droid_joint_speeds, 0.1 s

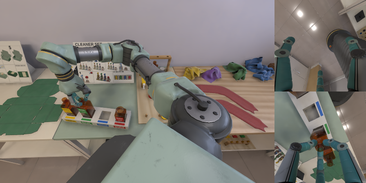R joints 84 34 -77 102 -137 125 137, 494 -151 166, 0 0 -100, 39 92 0, 18, tips 0 -18 146, 15 8 147, -14 9 146. L joints 127 86 -100 124 -128 142 -74, 304 430 276, 0 0 -100, 50 -87 0, 142, tips 0 82 147, 71 -41 147, -71 -41 147. Torso joints 356. Base. Head -52 47. Camera 74 -61 590, 41 -54 -74, -79 -61 0

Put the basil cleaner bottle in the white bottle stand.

[-0.06, -0.02, -0.01, -0.03, -0.03, -0.05, 0.01, 0.98, 0.000, 0.000, 0.000, -0.005, 0.013, 0.000, -0.012, -0.014, 0.016, 0.00, 0.00, 0.00, 0.00, 0.00, 0.00, 0.00, 0.00, 0.000, 0.000, 0.000, 0.000, 0.000, 0.000, 0.000, 0.000, 0.000, 0.000, 0.000, 0.000, 0.00, 0.00, 0.00]
